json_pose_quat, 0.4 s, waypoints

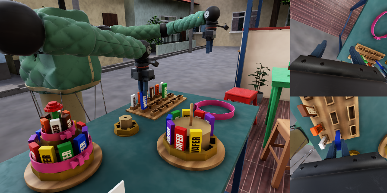R 557 50 109, 0 0 -100, 100 -7 0, 15. L 717 540 267, 0 0 -100, 12 -99 0, 74. Base. Camera 1057 -616 391, -56 76 -34, 81 58 -4
{"right": {"position": [0.557, 0.050, 0.109], "rotation": [0.001, -0.733, -0.681, -0.002], "gripper": 0.015}, "left": {"position": [0.717, 0.540, 0.267], "rotation": [0.000, -0.998, -0.060, 0.002], "gripper": 0.074}, "base": [0.000, 0.000, 0.000]}

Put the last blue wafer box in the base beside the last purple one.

{"right": {"position": [0.568, 0.047, 0.170], "rotation": [0.001, -0.723, -0.691, -0.001], "gripper": 0.010}, "left": {"position": [0.716, 0.540, 0.267]}}
